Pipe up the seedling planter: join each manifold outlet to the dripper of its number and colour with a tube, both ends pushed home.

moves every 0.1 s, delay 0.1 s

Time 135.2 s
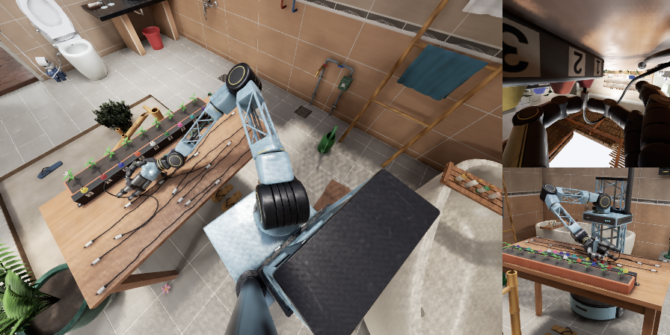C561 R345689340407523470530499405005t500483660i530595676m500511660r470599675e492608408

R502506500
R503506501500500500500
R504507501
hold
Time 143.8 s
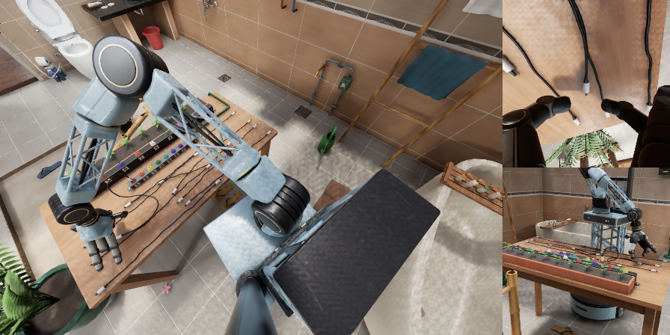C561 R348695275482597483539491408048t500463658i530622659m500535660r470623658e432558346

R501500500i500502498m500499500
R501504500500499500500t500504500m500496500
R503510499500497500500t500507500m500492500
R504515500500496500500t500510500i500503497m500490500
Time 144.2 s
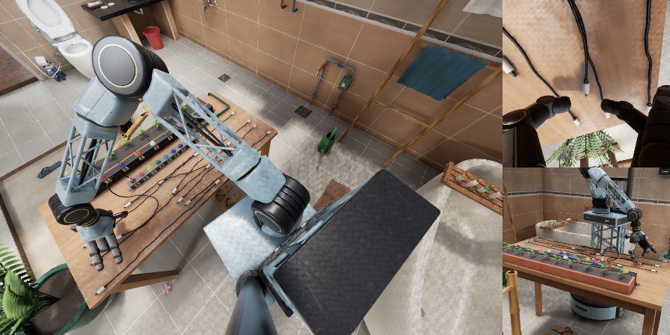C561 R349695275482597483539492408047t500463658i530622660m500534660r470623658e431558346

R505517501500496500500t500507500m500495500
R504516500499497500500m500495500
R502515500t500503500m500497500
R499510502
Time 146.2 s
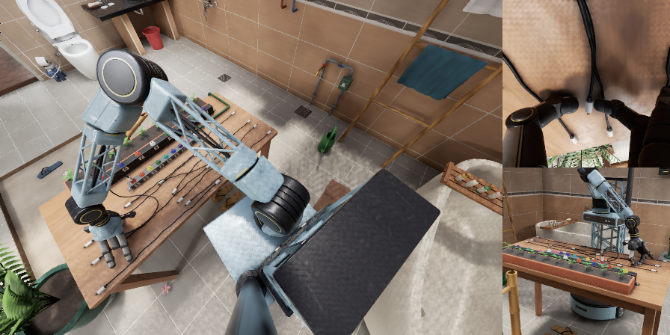C561 R350706276483597482545491411023t500476657i530625657m500522661r470622659e428565347

R501505500
Rt500499502
hold
hold
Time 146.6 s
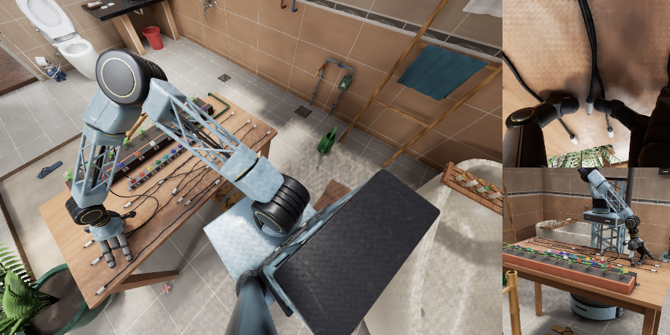C561 R349706277483597482545492411023t500476656i530625657m500522661r470622659e428564347

R501503499t500500502m500497500r500503498
Rt500503502m500494500
Rt500503501
R501503499t500503501m500494499
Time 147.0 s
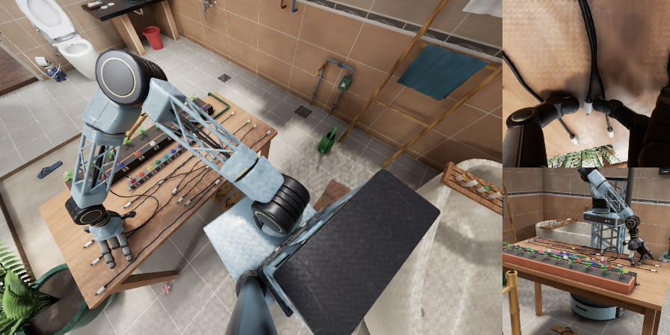C561 R349706277483597482545492411018t500477657i530625657m500519661r470624658e428564347

Rt500503501m500494499
Rm500495500
Rt500503501m500495500
R501502499t500503501m500501500
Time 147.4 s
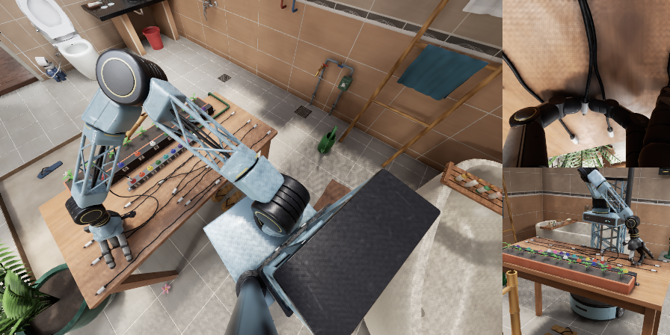C561 R349706277483597482545491411010t500480657i530625657m500513660r470625657e428564347

R501500499t500507497i500498502m500487492r500497503
R501497499t500515491i500495504m500474481r500493506
R501492499500500500500t500521485i500491507m500465471r500493506
R500486500501499500500t500520486i500492507m500468474r500492506
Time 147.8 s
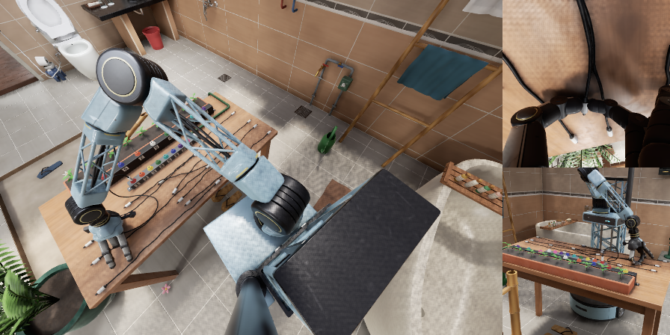C561 R350705276483597482545491411006t500482657i530621660m500512659r470621660e428564347

R500475501504497502500t500519488i500492506m500470478r500492506e509483496
R499465503508494505500t500515491i500492506m500474483r500492506
R499455502515488507500t500512493i500492505m500478487r500492505
R499452502522482507500t500510494i500492505m500481489r500492505
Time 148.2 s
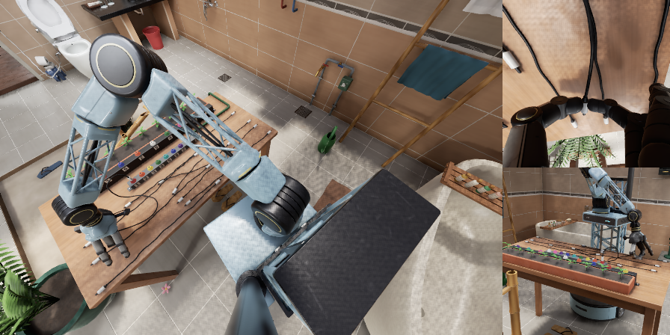C561 R350694277480597489550500414006t500483657i530611668m500511660r470612667e432557345

R498450501526480506500t500511493i500492505m500480488r500492505
R498449502526480506500t500514491i500492505m500476484r500492505e515461458
R497449504527480505500t500516489i500493504m500473481r500492505e516466462
R496449508528481505500t500519488i500496502m500470478r500494503e517469464
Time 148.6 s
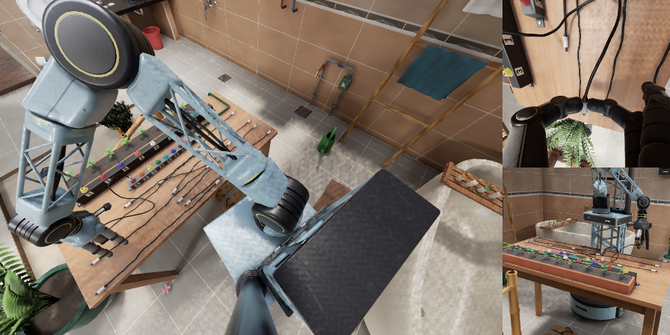C561 R349673279470594515571533437006t500482657i530602673m500511660r470602673e438539328

R492448514529482504500t500521486m500467475r500497501
R488449522530484503500t500523484i500499500m500464471
R482454533530487500500i500498500r500498500
R477461541531489498500t500525483i500498501m500463470r500497501
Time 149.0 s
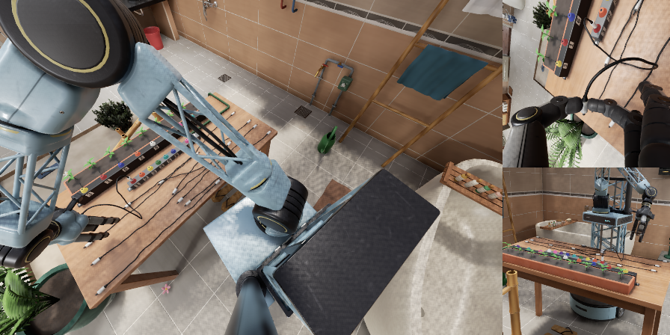C561 R344652287458581542580554475005t500483658i530599675m500511660r470598675e446527315

R471472550531492496500i500497501e487508489
R469484555531494494500e477517493
R467495558531496492500e469526495
R467502558531497490500e464532494
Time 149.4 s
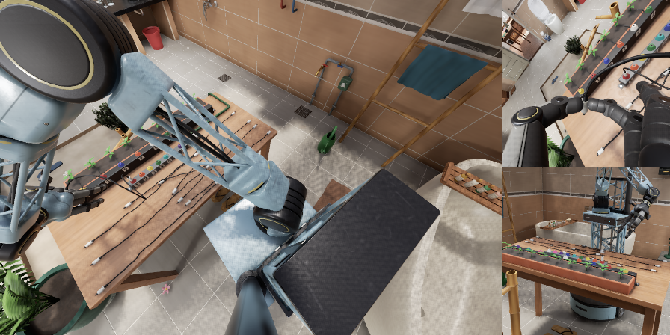C561 R333641308457560567586551508005t500483658i530595676m500511661r470595676e442529310

R467511558530499488500e459539494
R468519557529500488500e457545494
R472531550527500487500e456552493
R476541543526499487500e456558492
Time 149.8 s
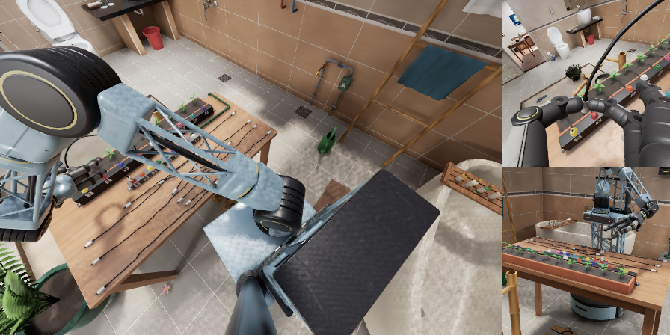C561 R320646332464536586592528527005t500483658i530595676m500511661r470595676e427543308

R482553532521499487500e459560492
R488562522515499489500e464560493
R494556512508500492500e474550495
R497543506504500495500e483536496
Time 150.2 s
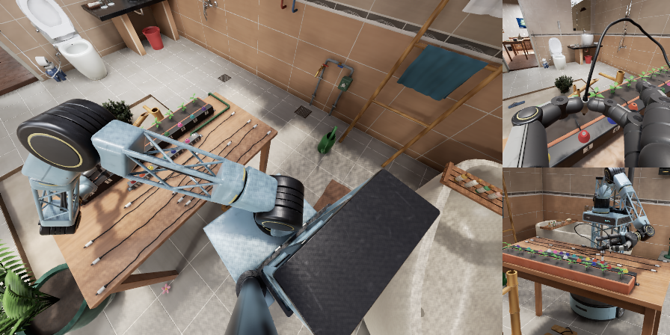C561 R313667345469518593595503531005t500483658i530595676m500511661r470595676e411567306

R500524501e492519499
Rt500524482i500499500
Rt500521485i500496502m500467474r500496502
R500500501t500518488i500491503m500471479r500491503
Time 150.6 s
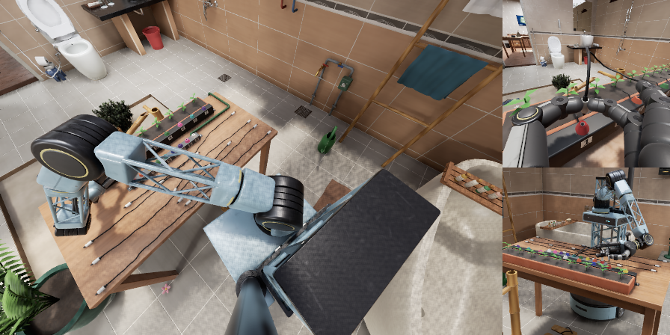C561 R312675345469517594595500531005t500483658i530594676m500511661r470595676e406576305

Rt500515490m500476484
Rt500512492i500497501m500480487r500497501
Ri500503499r500503499
Ri500505498r500505498
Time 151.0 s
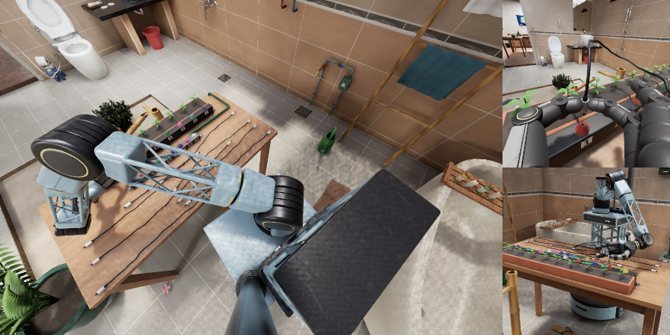C561 R312675345469517594595500531005t500483658i530587679m500511661r470587679e406576305

hold
Ri500504499r500504499
hold
hold
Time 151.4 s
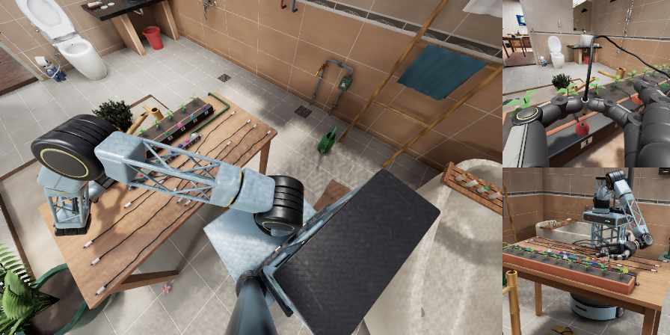C561 R312675345469517594595500531005t500483658i530593677m500511661r470593677e406576305

hold
hold
hold
hold
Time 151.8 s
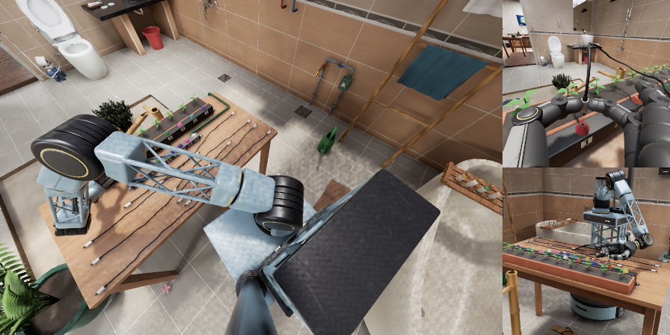C561 R312675345469517594595500531005t500483658i530594677m500511661r470594677e406576305

R501503497499500500500
R501507494498500499500
R500510495
R500509498
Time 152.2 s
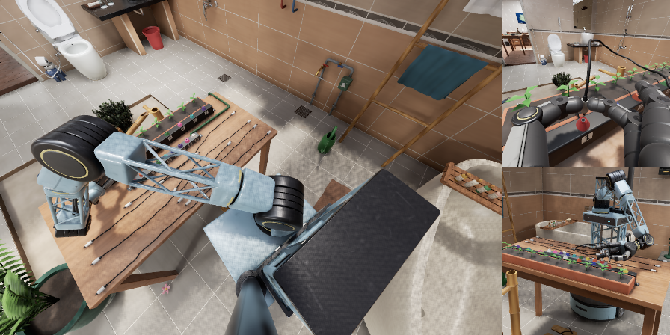C561 R312677344469519593595500531005t500483658i530594677m500511661r470594677e406577305

R500508500
R500505500
R500503500
R500502500
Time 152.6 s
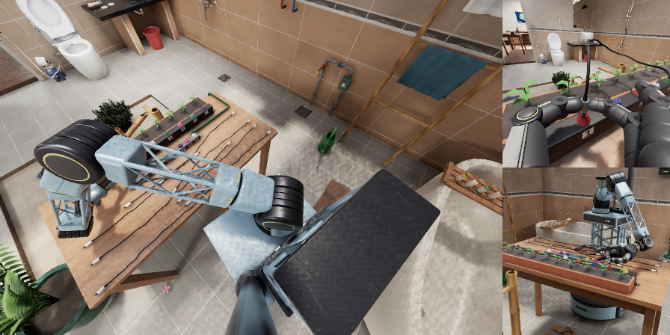C561 R312680344469519593595500531005t500483658i530594677m500511661r470594677e405579304

R500503500
R500503500
hold
R501501500t500514491i500501499m500478486r500501499
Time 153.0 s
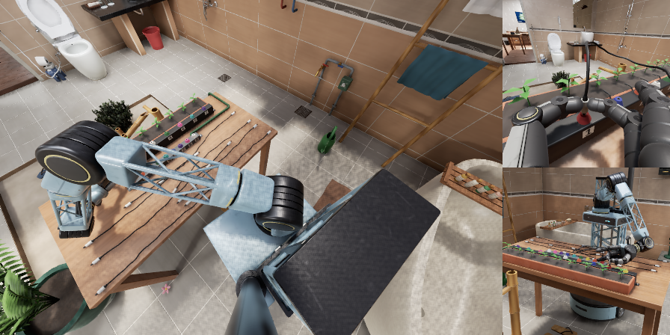C561 R312681344469519593595500531005t500483658i530594677m500511661r470594677e405580304

Ri500500499
Rt500515490m500476484
Rt500518488i500501500m500471480
R500502500t500520486m500468476
R500504500t500522484m500465473
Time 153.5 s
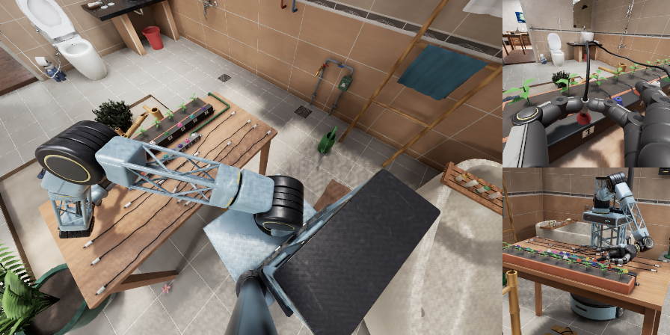C561 R312681344469519593595500531005t500483658i530595676m500511661r470595676e405580304

R501505500t500524482m500463469
R501507500
hold
hold
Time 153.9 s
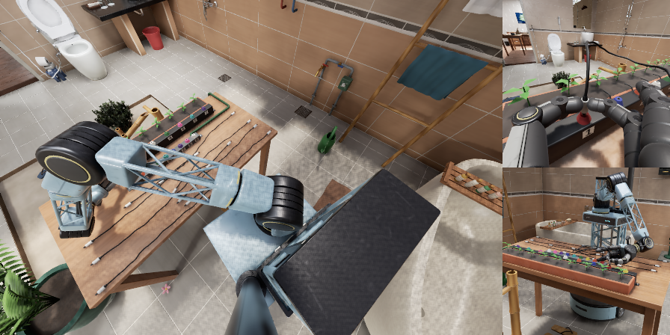C561 R312681344469519593595500531005t500483658i530595676m500511661r470595676e404580304

hold
R501503500
R501500500
R501497500
R501495500
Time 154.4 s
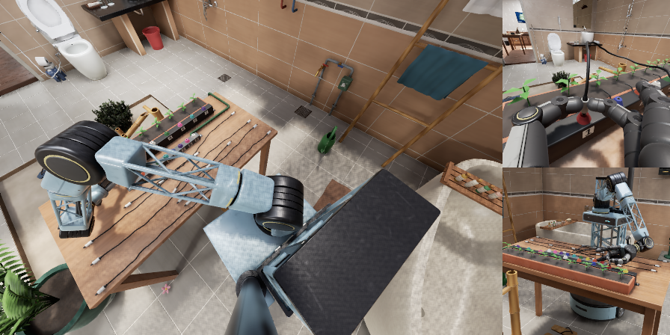C561 R312681344469519593595500531005t500483658i530595676m500511661r470595676e405580304

R500495500t500523483i500499500m500464471r500499501
Rt500520486i500495502m500468476r500495502
Rt500517488i500493503m500472480r500491503
Rt500514491i500492503m500477485
